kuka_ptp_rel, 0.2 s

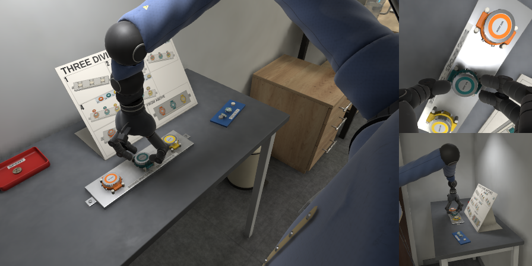R joints 115 24 -113 120 -68 13 159, 629 -32 916, 0 0 -100, 91 42 0, 48, tips 0 -36 159, 15 34 160, -15 34 161. Torso joints 608. Base. Camera 109 281 1511, 51 -56 -65, -74 -68 0

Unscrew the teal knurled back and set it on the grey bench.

GRIP(38.5)
SET_thumb({thumb_x 0.0, thumb_y 4.9, thumb_z 0.0})
SET_index({index_x 0.0, index_y -5.1, index_z 0.1})
SET_middle({middle_x 0.0, middle_y -4.1, middle_z 0.1})
